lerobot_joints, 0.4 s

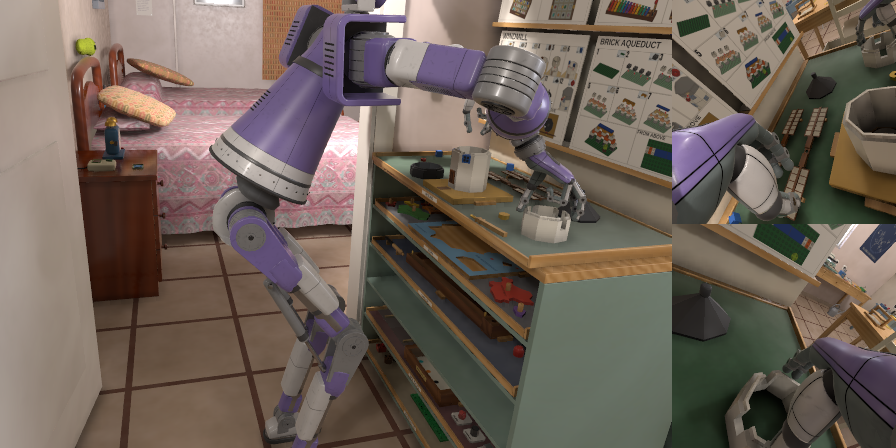R joints 120 71 -114 126 38 -76 102, 464 -312 869, 0 0 -100, 83 -55 0, 96, tips 15 -11 124, 24 104 124, 6 105 125, -10 40 66. L joints 95 52 -62 109 75 -66 8, 531 130 965, 0 0 -100, -71 71 0, 26, tips 15 -26 124, 24 -67 125, 6 -67 125, -10 -40 66. Torso joints 406. Base. Camera -337 -1264 1235, 29 89 -35, 96 -29 5
{"right_j1.pos": 119.8, "right_j2.pos": 71.2, "right_j3.pos": -113.9, "right_j4.pos": 126.3, "right_j5.pos": 38.3, "right_j6.pos": -76.0, "right_j7.pos": 101.9, "right_grip.pos": 100, "right_thumb_x.pos": 15.0, "right_thumb_y.pos": -10.5, "right_thumb_z.pos": 123.5, "right_index_x.pos": 23.9, "right_index_y.pos": 103.9, "right_index_z.pos": 124.5, "right_middle_x.pos": 6.4, "right_middle_y.pos": 104.5, "right_middle_z.pos": 125.5, "right_ring_x.pos": -9.9, "right_ring_y.pos": 40.3, "right_ring_z.pos": 66.1, "left_j1.pos": 95.5, "left_j2.pos": 51.6, "left_j3.pos": -62.3, "left_j4.pos": 108.9, "left_j5.pos": 74.6, "left_j6.pos": -66.3, "left_j7.pos": 8.1, "left_grip.pos": 27, "left_thumb_x.pos": 14.7, "left_thumb_y.pos": -26.2, "left_thumb_z.pos": 124.5, "left_index_x.pos": 23.6, "left_index_y.pos": -67.1, "left_index_z.pos": 125.3, "left_middle_x.pos": 5.9, "left_middle_y.pos": -67.0, "left_middle_z.pos": 125.3, "left_ring_x.pos": -9.9, "left_ring_y.pos": -40.4, "left_ring_z.pos": 66.1, "t1.pos": 406.2, "forward.pos": 0.0, "left.pos": 0.0, "turn_left.pos": 0.0}

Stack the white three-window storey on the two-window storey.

{"right_j1.pos": 118.7, "right_j2.pos": 71.0, "right_j3.pos": -114.2, "right_j4.pos": 125.9, "right_j5.pos": 37.0, "right_j6.pos": -75.4, "right_j7.pos": 102.7, "right_grip.pos": 100, "right_thumb_x.pos": 15.0, "right_thumb_y.pos": -6.6, "right_thumb_z.pos": 124.0, "right_index_x.pos": 23.9, "right_index_y.pos": 100.0, "right_index_z.pos": 125.0, "right_middle_x.pos": 6.3, "right_middle_y.pos": 102.1, "right_middle_z.pos": 125.5, "right_ring_x.pos": -9.8, "right_ring_y.pos": 40.3, "right_ring_z.pos": 65.5, "left_j1.pos": 95.4, "left_j2.pos": 51.7, "left_j3.pos": -62.3, "left_j4.pos": 108.9, "left_j5.pos": 74.7, "left_j6.pos": -66.3, "left_j7.pos": 8.1, "left_grip.pos": 27, "left_thumb_x.pos": 14.8, "left_thumb_y.pos": -26.1, "left_thumb_z.pos": 124.5, "left_index_x.pos": 23.5, "left_index_y.pos": -66.8, "left_index_z.pos": 125.4, "left_middle_x.pos": 5.9, "left_middle_y.pos": -67.0, "left_middle_z.pos": 125.3, "left_ring_x.pos": -9.9, "left_ring_y.pos": -40.4, "left_ring_z.pos": 66.2, "t1.pos": 406.2, "forward.pos": 0.0, "left.pos": 0.0, "turn_left.pos": 0.0}
